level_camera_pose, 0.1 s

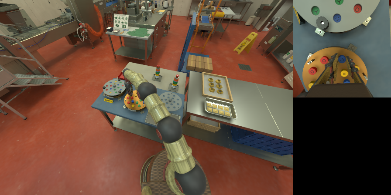R -171 835 712, 0 100 1, 48 -1 88, 26. Camera 1764, 0 79 61, 100 0 0
R457709428500600501548499588026

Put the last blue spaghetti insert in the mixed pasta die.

R457709428500600501548499588036
